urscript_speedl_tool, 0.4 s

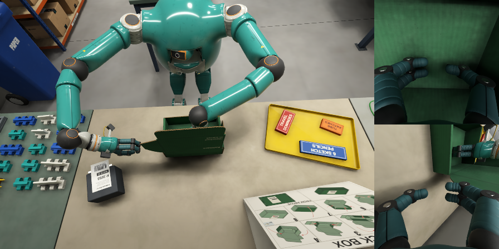R -258 671 234, 71 70 4, 70 -71 3, 30, tips 0 -24 130, 12 23 130, -12 23 130. L -3 780 311, 1 100 0, 100 -1 3, 30, tips 0 24 130, 12 -23 131, -12 -23 130. Base. Camera 785, -8 89 45, 100 9 0

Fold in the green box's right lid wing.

speedl(in_tool([-0.068, 0.000, 0.001, -0.01, 0.00, 0.00]), a=5) # right
rq_move(194) # right
set_thumb([0.000, 0.000, 0.000]) # right
set_index([0.000, 0.000, 0.000]) # right
set_middle([0.000, 0.000, 0.000]) # right
speedl(in_tool([-0.001, 0.001, 0.038, 0.00, 0.00, 0.00]), a=5) # left
rq_move(194) # left
set_thumb([0.000, 0.000, 0.000]) # left
set_index([0.000, 0.000, 0.000]) # left
set_middle([0.000, 0.000, 0.000]) # left
set_base([0.000, 0.000, 0.000])
